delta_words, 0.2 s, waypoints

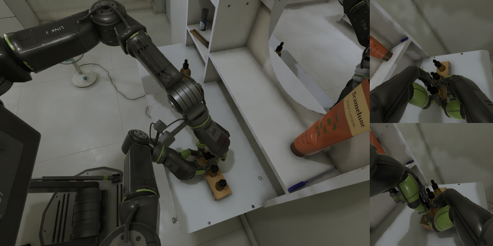R 87 555 198, 79 48 39, 45 -1 -90, 7, tips 15 33 123, 16 65 125, 7 45 62, -10 43 56, -22 41 51. L 94 522 198, 0 100 1, -85 0 53, 14, tips 16 -29 124, 25 -59 126, 6 -58 125, -10 -41 57, -22 -41 51. Base. Camera 594, 4 86 51, 100 -4 0

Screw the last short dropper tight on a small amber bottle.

R down 3 near 1 tipaway 0 close 7t502539479i509455472m500500500r500499500l501500500 L right 1 away 1 tipnear 1 cw 4 close 1t500501500i499499500m500499500r500500501l500501501 B500500500
